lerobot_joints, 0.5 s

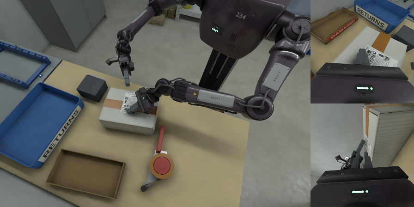R joints -12 52 2 101 -34 29 -52, 522 -247 143, 62 77 -13, -9 -10 -99, 12. L joints 61 14 -81 84 -20 -46 -96, 618 -135 120, 72 -40 -56, -48 -88 1, 0. Torso joints 721. Base. Camera 800 182 834, -36 -31 -88, -66 75 1
{"right_j1.pos": -12.3, "right_j2.pos": 52.2, "right_j3.pos": 2.5, "right_j4.pos": 101.5, "right_j5.pos": -34.5, "right_j6.pos": 28.6, "right_j7.pos": -51.5, "right_grip.pos": 11, "left_j1.pos": 61.2, "left_j2.pos": 13.8, "left_j3.pos": -81.3, "left_j4.pos": 84.3, "left_j5.pos": -19.7, "left_j6.pos": -46.2, "left_j7.pos": -95.6, "left_grip.pos": 0, "t1.pos": 720.8, "forward.pos": 0.0, "left.pos": 0.0, "turn_left.pos": 0.0}

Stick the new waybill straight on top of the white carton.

{"right_j1.pos": 5.9, "right_j2.pos": 65.2, "right_j3.pos": -8.5, "right_j4.pos": 81.6, "right_j5.pos": -42.0, "right_j6.pos": 47.2, "right_j7.pos": -59.8, "right_grip.pos": 77, "left_j1.pos": 59.9, "left_j2.pos": 11.8, "left_j3.pos": -83.2, "left_j4.pos": 88.3, "left_j5.pos": -18.8, "left_j6.pos": -52.3, "left_j7.pos": -94.1, "left_grip.pos": 0, "t1.pos": 720.5, "forward.pos": -0.1, "left.pos": 0.0, "turn_left.pos": 0.0}
